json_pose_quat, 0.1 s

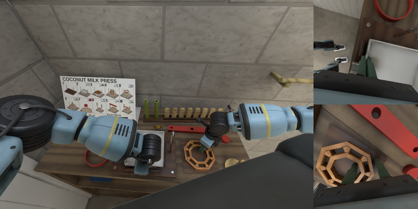R 352 -340 21, 0 0 -100, 47 -88 0, 52. L 349 9 48, 15 29 -94, 94 -34 4, 4. Base. Head -16 45. Camera 144 -22 618, 68 -19 -71, -27 -96 0
{"right": {"position": [0.352, -0.340, 0.021], "rotation": [0.000, 0.970, 0.245, 0.001], "gripper": 0.052}, "left": {"position": [0.349, 0.009, 0.048], "rotation": [0.076, -0.806, -0.569, -0.147], "gripper": 0.004}, "base": [0.000, 0.000, 0.000], "head": [-0.278, 0.785]}

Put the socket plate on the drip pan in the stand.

{"right": {"position": [0.351, -0.340, 0.021]}, "left": {"position": [0.347, 0.009, 0.050], "rotation": [0.082, -0.806, -0.568, -0.146], "gripper": 0.000}}
